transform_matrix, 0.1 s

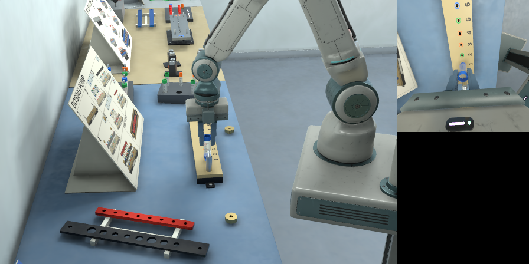R 427 54 95, 1 -2 -100, -93 -36 0, 20. Base. Camera 64 1327 844, 26 -84 -48, -96 -29 -1
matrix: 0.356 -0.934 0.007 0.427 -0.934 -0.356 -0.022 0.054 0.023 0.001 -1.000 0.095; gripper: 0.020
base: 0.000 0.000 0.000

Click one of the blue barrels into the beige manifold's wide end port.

matrix: 0.356 -0.934 0.008 0.427 -0.934 -0.356 -0.021 0.054 0.022 0.000 -1.000 0.087; gripper: 0.000
